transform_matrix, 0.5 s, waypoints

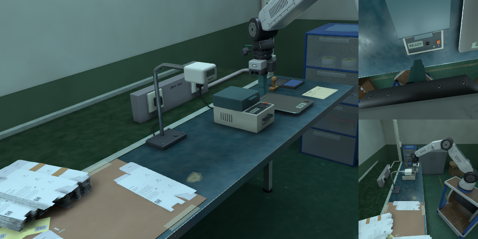R 591 -632 155, 0 1 -100, -50 -86 -1, 0. Camera 636 643 594, 19 -90 -39, -98 -17 -9
matrix: 0.865 -0.502 -0.001 0.591 -0.502 -0.865 0.010 -0.632 -0.006 -0.008 -1.000 0.155; gripper: 0.000

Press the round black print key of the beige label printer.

matrix: 0.862 -0.506 0.000 0.593 -0.506 -0.862 0.004 -0.673 -0.002 -0.004 -1.000 0.140
